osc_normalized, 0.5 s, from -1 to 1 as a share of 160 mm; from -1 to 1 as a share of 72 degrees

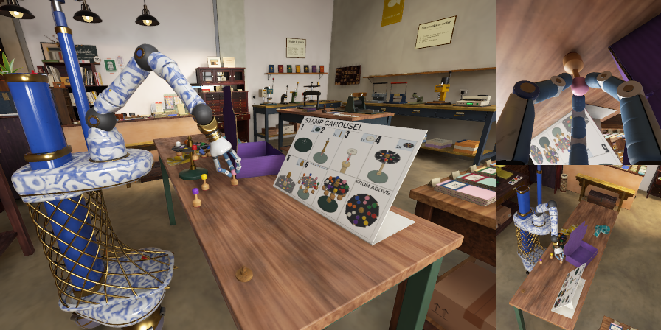R 580 -235 880, 39 -1 -92, 84 42 35, 20, tips 0 -17 148, 16 9 147, -16 10 147. Base. Camera 465 -1096 1191, 19 93 -32, 98 -22 -4

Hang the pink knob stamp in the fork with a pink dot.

[-0.003, -0.005, 0.004, 0.000, 0.000, 0.000, 0.97, 0.000, 0.062, -0.030, -0.073, -0.044, -0.041, 0.065, -0.034, -0.036, 0.000, 0.000, 0.000]
